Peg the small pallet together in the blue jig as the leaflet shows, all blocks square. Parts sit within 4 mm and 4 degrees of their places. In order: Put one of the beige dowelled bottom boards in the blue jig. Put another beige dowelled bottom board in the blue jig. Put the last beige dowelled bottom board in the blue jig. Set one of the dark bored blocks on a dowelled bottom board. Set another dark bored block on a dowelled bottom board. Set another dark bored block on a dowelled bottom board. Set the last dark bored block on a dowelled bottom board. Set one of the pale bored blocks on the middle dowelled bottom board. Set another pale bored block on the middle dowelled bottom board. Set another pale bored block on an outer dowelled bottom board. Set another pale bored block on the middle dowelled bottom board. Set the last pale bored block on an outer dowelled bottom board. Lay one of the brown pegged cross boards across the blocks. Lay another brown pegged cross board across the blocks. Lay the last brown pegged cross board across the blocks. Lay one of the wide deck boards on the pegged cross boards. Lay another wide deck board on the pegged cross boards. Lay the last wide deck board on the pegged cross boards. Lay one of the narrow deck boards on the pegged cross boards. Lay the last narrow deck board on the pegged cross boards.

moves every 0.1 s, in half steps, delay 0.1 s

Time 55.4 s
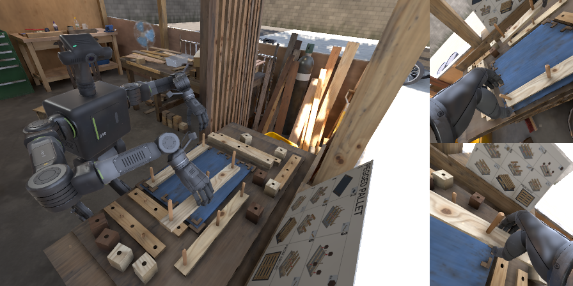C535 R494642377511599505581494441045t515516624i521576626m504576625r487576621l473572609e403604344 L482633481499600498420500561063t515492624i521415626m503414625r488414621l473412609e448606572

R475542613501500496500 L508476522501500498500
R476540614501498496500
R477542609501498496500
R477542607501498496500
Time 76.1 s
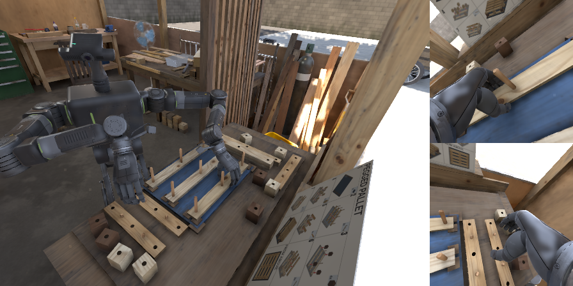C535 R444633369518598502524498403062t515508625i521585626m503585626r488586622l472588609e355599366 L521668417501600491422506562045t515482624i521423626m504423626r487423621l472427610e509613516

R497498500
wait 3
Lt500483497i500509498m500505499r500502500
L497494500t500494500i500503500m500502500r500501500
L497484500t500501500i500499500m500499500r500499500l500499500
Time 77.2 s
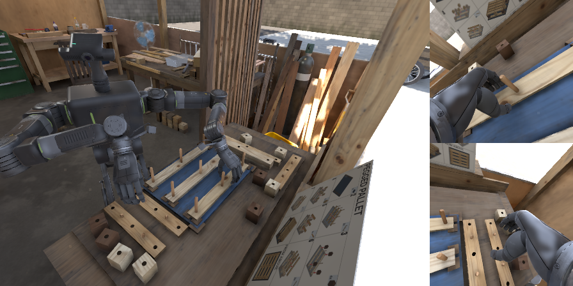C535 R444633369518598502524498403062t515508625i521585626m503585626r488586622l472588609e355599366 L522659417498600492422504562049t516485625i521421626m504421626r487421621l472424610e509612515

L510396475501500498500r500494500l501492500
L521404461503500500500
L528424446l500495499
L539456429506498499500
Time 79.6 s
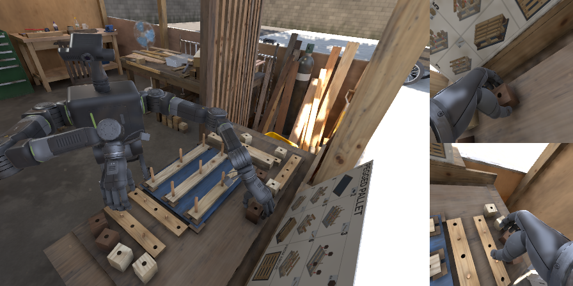C535 R434636361515599501503501400060t515509625i521584626m504584626r487585622l473587609e350599365 L546663374500600500420500560059t515490625i521416625m504416626r487416621l472414609e506616466

R428512453505540507500e458458498 L499500504t500499500i500501500m500501500r500506500
R426512452504540508500e463452501 L499498502t501489499i500505500m500503499r500505500l500505500
R429512451504540508500e466454504 L497498500t502474495i500513498m500507498r500504500l500505500
R429514451502540507500e472466503 L496496499t503461488i500521496m500512497
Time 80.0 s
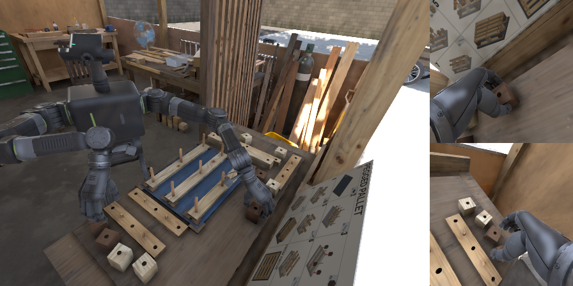C535 R422638353511599501480503402060t515509625i521584626m504584626r487585622l473587609e344593364 L546663375500600499419501559047t515483624i521421626m504421625r487423621l472421609e506616467

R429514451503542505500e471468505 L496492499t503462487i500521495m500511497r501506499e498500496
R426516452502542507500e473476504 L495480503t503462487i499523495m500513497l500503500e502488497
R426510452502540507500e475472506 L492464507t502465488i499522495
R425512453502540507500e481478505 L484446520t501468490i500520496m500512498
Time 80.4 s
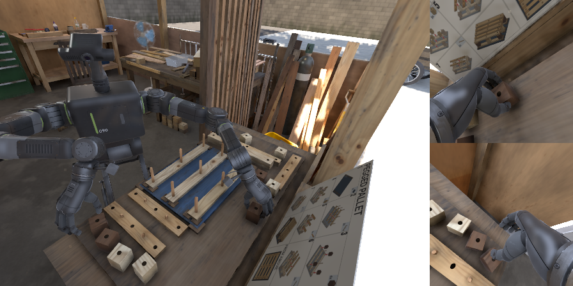C535 R408641344508600501455504411060t515509625i521584626m504584626r487585622l473587609e338587365 L546662375500600500419500559044t516481624i520422625m504422625r488423621l472426609e506616467

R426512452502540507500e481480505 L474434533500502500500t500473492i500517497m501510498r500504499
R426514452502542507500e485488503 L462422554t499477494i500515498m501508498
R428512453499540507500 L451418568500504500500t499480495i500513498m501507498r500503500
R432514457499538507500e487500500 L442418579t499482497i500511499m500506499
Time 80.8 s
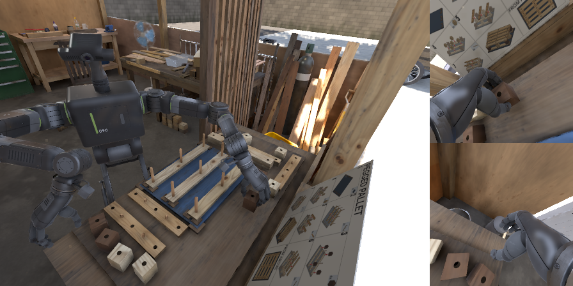C535 R393644333503600501430503428060t515509625i521584626m504584626r487585622l473587609e332583366 L540648383501600499420501560044t516482624i521422625m504423625r487424621l472426609e510609477

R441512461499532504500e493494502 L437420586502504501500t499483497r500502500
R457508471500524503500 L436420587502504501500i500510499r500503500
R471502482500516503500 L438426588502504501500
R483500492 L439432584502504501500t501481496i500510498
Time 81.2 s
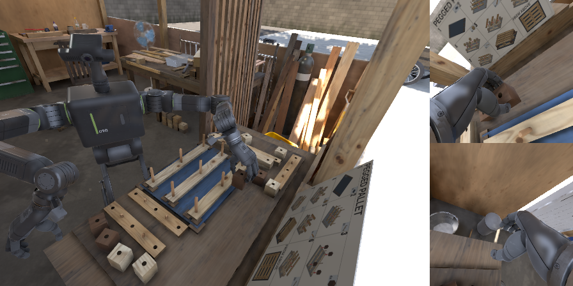C535 R385646328501600500419501441060t515509625i521584626m504584626r487585622l473587609e331582366 L530635397501600499421501562045t515483624i521422626m504423625r487424622l472427609e511607489

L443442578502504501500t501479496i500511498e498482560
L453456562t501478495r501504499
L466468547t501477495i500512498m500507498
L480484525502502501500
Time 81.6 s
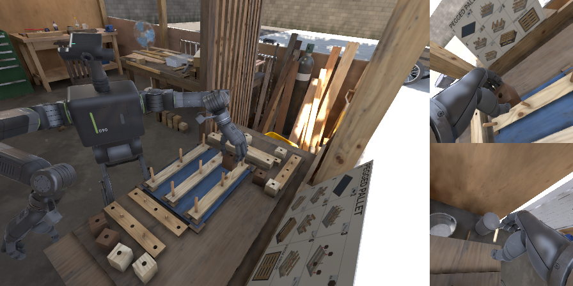C535 R383646327500600501418500443060t515509625i521584626m504584626r487585622l473587609e331582366 L520625412500600499423501563045t515483624i521423625m504423625r488424622l472427609e511603502

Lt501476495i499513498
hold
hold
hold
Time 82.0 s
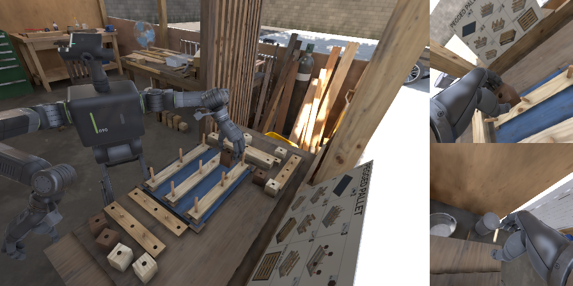C535 R384647327500600501418500442060t515509625i521584626m504584626r487585622l473587609e331582366 L519625413500600500423500564045t515483624i521423625m504423625r488424622l472427609e511603503

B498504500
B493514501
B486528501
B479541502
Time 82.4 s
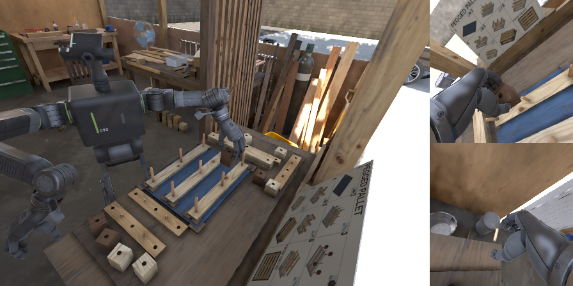C535 R386647330500600501418501442060t515509625i521584626m504584626r487585622l473587609e334582371 L521624416501600501423500564045t515483624i521423625m504423625r488424622l472427609e515603508

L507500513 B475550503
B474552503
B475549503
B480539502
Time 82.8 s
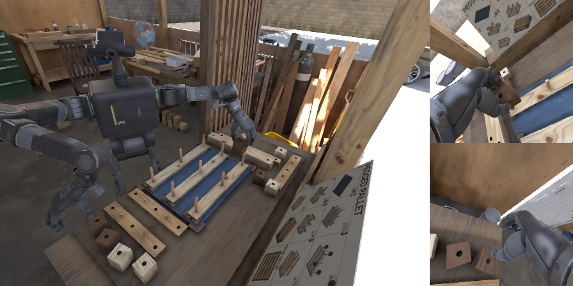C535 R401646349500600500419500442060t515509625i521584626m504584626r487585622l473587609e345582385 L535625437500600500422500563045t515483624i521423625m504423625r488424622l472427609e524603523

B488524501
B495509500
hold
hold
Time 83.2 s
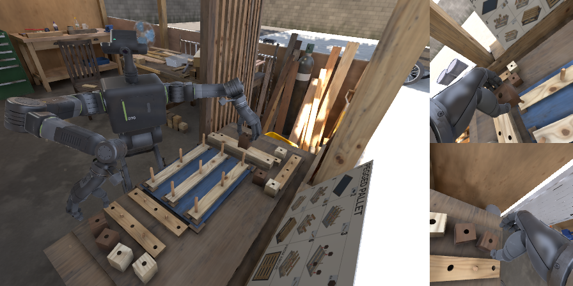C535 R406646357500600500419500442060t515509625i521584626m504584626r487585622l473587609e353582395 L541625445500600500422500563045t515483624i521423625m504423625r488424622l472427609e532603533

Lt502476495r499503499
hold
hold
hold
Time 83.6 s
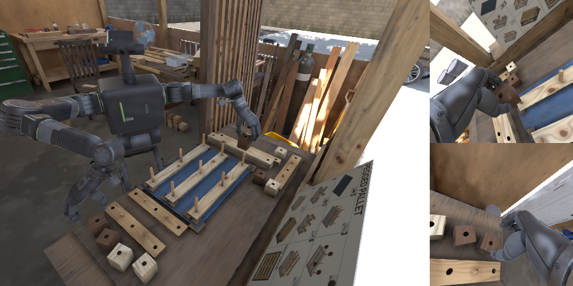C535 R406646357500600500419500441060t515509625i521584626m504584626r487585622l473587609e353582395 L541625444500600500422500563045t516482624i520422625m504423625r487424621l472427609e532603534

hold
hold
hold
hold
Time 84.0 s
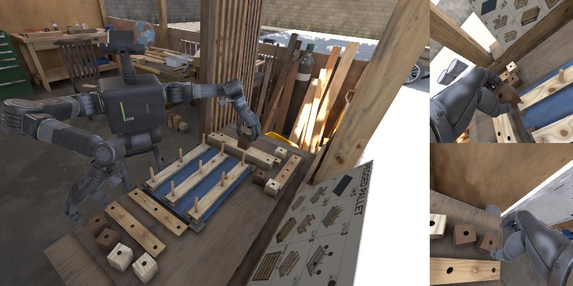C535 R406647356500600501419500441060t515509625i521584626m504584626r487585622l473587609e353582395 L540625444500600500422500563045t516482624i520422625m504423625r487424621l472427609e532603533

R499500502 L499500502
R499508502 L499512502502502497500
R499518502500502500500 L500526500505502497500
R500530500 L500538500508502496500
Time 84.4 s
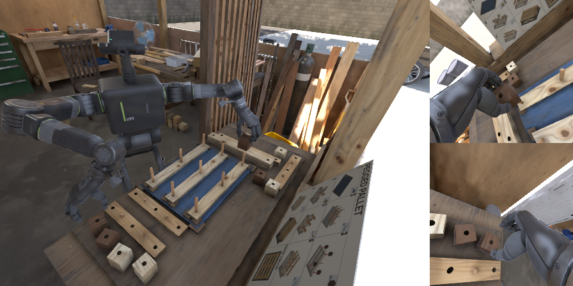C535 R406648357500600501419500442060t515509625i521584626m504584626r487585622l473587609e353583395 L541627444501600502423500564045t516482624i520422625m504423625r487424621l472427609e532604534

R500536500498504499500 L501542498508502496500
R500534500 L500538500505502497500
R499528502 L499530502
R499514502 L498534503t500476495m501506499r501502500
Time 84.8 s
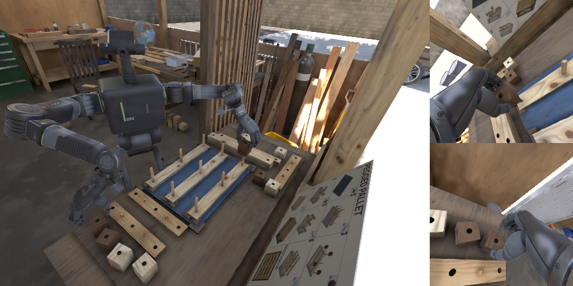C535 R407655356500600500418500443060t515509625i521584626m504584626r487585622l473587609e355586394 L541635444503600505423499564044t516482624i520422625m504423625r487425621l472427609e532606534

L496546502
L497560500
L497566500
L497566500
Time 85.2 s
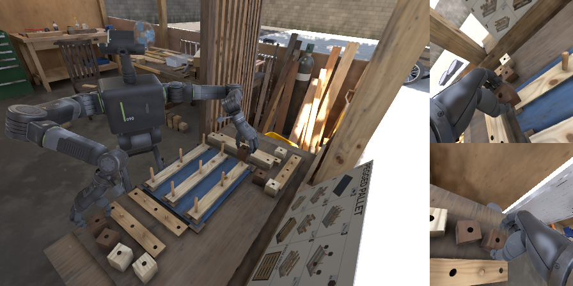C535 R407655356500600500418500443060t515509625i521584626m504584626r487585622l473587609e355587394 L541646444503600505423499564045t515482624i521422625m504423625r487424621l472427609e532609535

L496558502t500477495i500512498
L496540502
L497522500
L497508500
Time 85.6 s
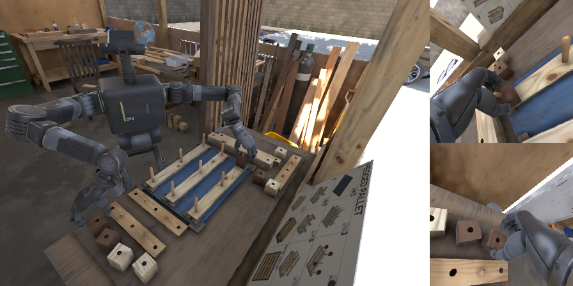C535 R407656356500600500418500443060t515509625i521584626m504584626r487585622l473587609e355587394 L541654444503600505423499564045t515482624i521422625m504423625r487424622l472427609e531611536

hold
hold
hold
R499508502500502500500 L499498502t501483497i500509499m500505499r500502500
R499520502 L499496502t500494500i500503500m500502500r500501500
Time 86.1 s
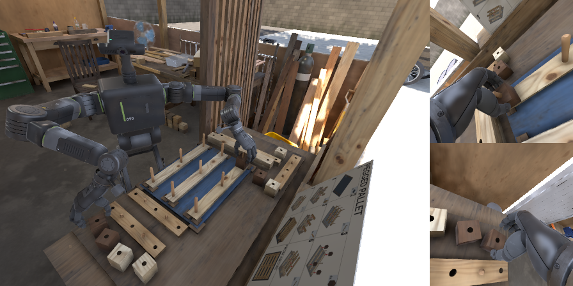C535 R407655356500600500418500443060t515509625i521584626m504584626r487585622l473587609e355587394 L541655444503600505423499564045t515482624i521422625m504423625r488424621l472427609e531611536

R499532502 Lt500501500i500499500m500499500r500499500l500499500
R497534500500502500500 L497492500t500501500i500499500r500498500l500498500
R496528502 L497480500t500501500i500498500m500498500r500498500l500497500
R496518502t500502500i500498500m500497500r500497500l500497500 L498464499500502500500t500501500i500497500m500497500r500497500l500497500
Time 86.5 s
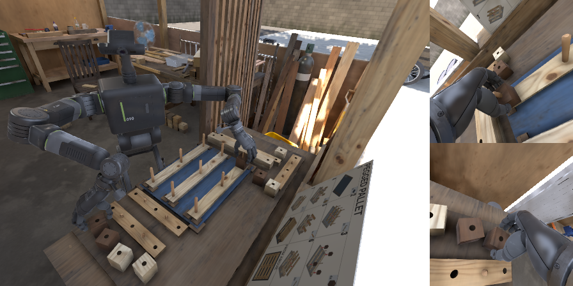C535 R407661356500600500417500444060t515509625i521584626m504584626r487585622l473587609e356590393 L541655444503600505423499564049t515485625i521421626m504422626r487422622l472425609e531611536

R497506500t500507500i500492500m500491500r500492500l500492500 L501446498500508500500t500506500i500495500m500494500r500494500l500493500e501482496
R498502499t500501500i500497500m500496500r500494500l500495500 L505436494500516500500t500503500i500498500m500498500r500497500l501494500e501482496
Rt501511499i500495499m500497499r500495500l500495500 L507436491500524500500t500505500i500497500m500497500r500496500l501494500e500480500
R499496502t502525495i500488498m500494498r500495500l500496500 L511444486500532503500t500502500i500499500e500488500
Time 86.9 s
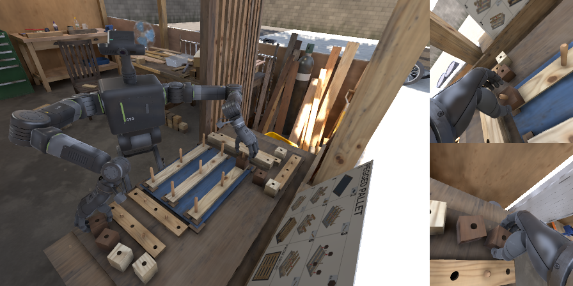C535 R407663356500600500417500445051t515513625i521579626m504578626r487579622l473580609e356591393 L542647444503600505427499568057t515489625i521417626m504417626r487418622l472419609e532609536

Rt503538489i500480496m500490497 L515460484500538503500
R496496502t503538488i500479496m500488497r501494499 L516478482500542503500l500498500
R496484502t502538487i500477495m500486497r501493498l500497500 L518488481499544502500
R499470504t502536488i499478495l500497500 L516494480498544503500l500498500
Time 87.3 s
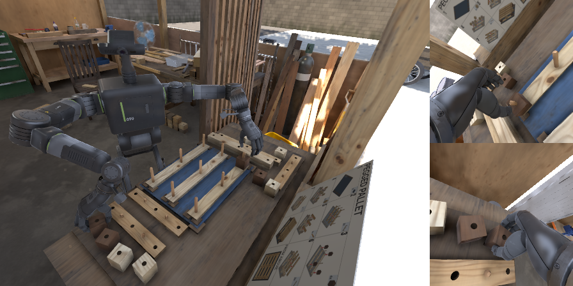C535 R407663357500600500417500445044t516519624i521578625m504578625r487577622l473577609e356591393 L545639441503600505444497583060t515491625i521416626m504416626r487415622l473415609e532607536

R506452515500498500500t501533490i499480496m500488498r500494499 L516498482498544503500
R514440527500494500500t500529492i500484497m500490498r500496500 L516498482499546502500
R528434548500490500500t499524494i500486498m500492498 L518500484499544502500
R539432567500488500500t499520495i500488498m500493498e519456515 L516504482499544502500
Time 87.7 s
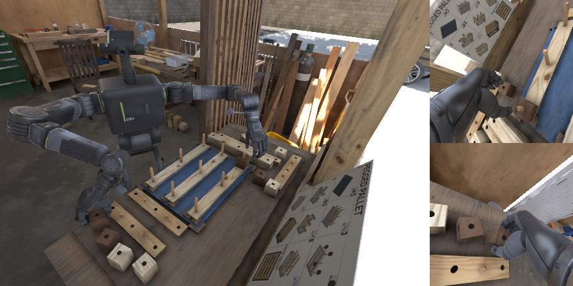C535 R408656359500600500418500443044t516518624i520577625m504577625r487576622l473574609e356587394 L548639437502600503470497596060t515491625i521416626m504416626r487415622l473413609e532608534

R551436587500484500500t498518497i500490499e536436526 L516512482499544502500
R557442596500482500500t498516497m501494499r501497499e545434530 L516516482499544502500
R559446600500480500500t499518497e554432538 L516522482499544502500
R561446600500480500500t500520496e555438541 L518524481499544502500
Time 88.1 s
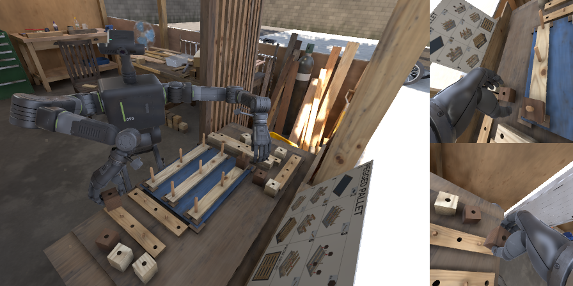C535 R417644373500600500424500436045t515516624i521576625m504577625r487576622l473574609e361576398 L552641433501600502499498600060t515491625i521416626m504416626r487415622l473413609e532609528

R561446600500480500500t500521496i500490499e557428553 L516526480499546502500
R560450601503480500500t500522495i500489498m500493498e560440553 L516524480497546500500
R559458600503480500500t500523495e557456548 L516524482498544499500
R557470596501482498500 L515528484498542499500
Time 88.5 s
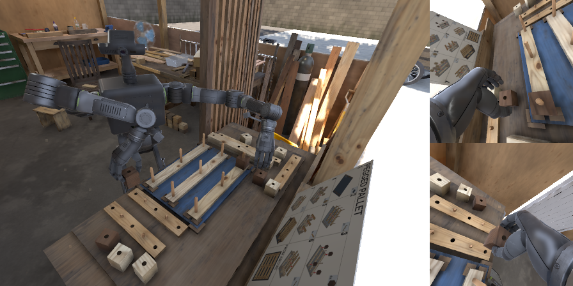C535 R429635392500600499433499426045t515517624i521577625m505577625r488577621l473574609e372564407 L556646429500600501528499596060t515491625i521416626m504416626r487415622l473413609e532611518

R550486585500484500500 L512530484500538500500
R541500568500486500500t500524495i500488498 L511532486500532500500
R524510544 L506528492500522500500
R511512524501496498500 L501522496498514499500
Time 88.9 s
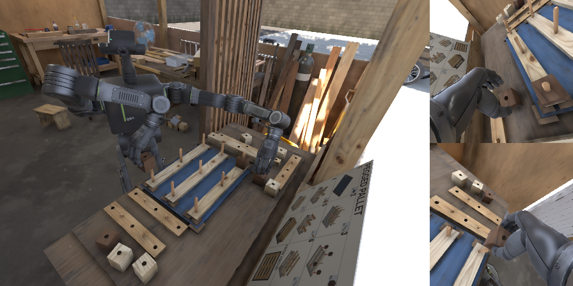C535 R440631408499600499441499419045t515517624i521576625m504577625r488577621l473574609e382561413 L559652426500600501551500586060t515491625i521416626m504416626r487415622l473413609e530613506

R501506511501498498500 L498512499
hold
hold
R497498500
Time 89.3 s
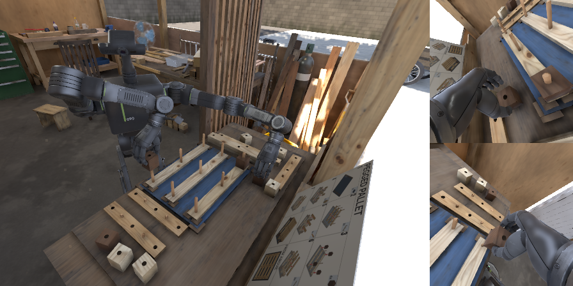C535 R441633412500600500443500418045t515517624i521576625m505577625r488577621l473574609e384561414 L560656425500600500556500583060t515491625i521416626m504416626r487415622l473413609e529614503

hold
R497500500 L496502502
R497504500500502500500 L496510502500498500500
R497510500 L498522503500496500500
R497518500 L499530502
